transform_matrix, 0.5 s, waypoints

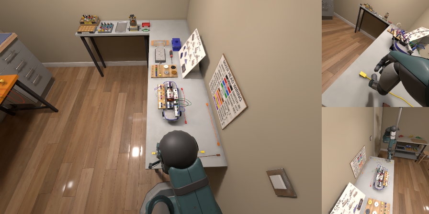R -46 441 39, -23 3 -97, 12 99 0, 2, tips 17 34 106, 18 59 107, 7 44 74. Base. Head 82 58. Camera -50 241 930, 7 52 -85, 99 -14 0
matrix: -0.966 0.121 -0.230 -0.046 0.118 0.993 0.026 0.441 0.231 -0.002 -0.973 0.039; gripper: 0.002; thumb: 0.017 0.034 0.106; index: 0.018 0.059 0.107; middle: 0.007 0.044 0.074
base: 0.000 0.000 0.000
head: 1.432 1.014

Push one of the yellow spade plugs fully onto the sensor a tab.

matrix: -0.967 0.126 -0.222 -0.052 0.123 0.992 0.030 0.440 0.224 0.002 -0.975 -0.003; index: 0.018 0.060 0.107
base: 0.000 0.000 0.001
